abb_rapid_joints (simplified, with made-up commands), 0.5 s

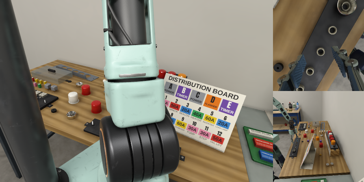R joints -59 23 -16 133 1 23 72, 297 223 87, 8 -6 -99, -48 -88 1, 62. Torso joints 435. Base. Camera -123 -110 558, 69 53 -49, 64 -76 8
MoveAbsJ [-58.9,23.1,-15.9,133.5,1.0,23.3,71.7], v10, fine, tool0;
g_MoveTo 61.8;
Set_torso [435.3];
Set_base [0.0,0.0,0.0];

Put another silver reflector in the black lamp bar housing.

MoveAbsJ [-68.5,29.4,-11.6,119.8,4.2,31.7,80.8], v300, fine, tool0;
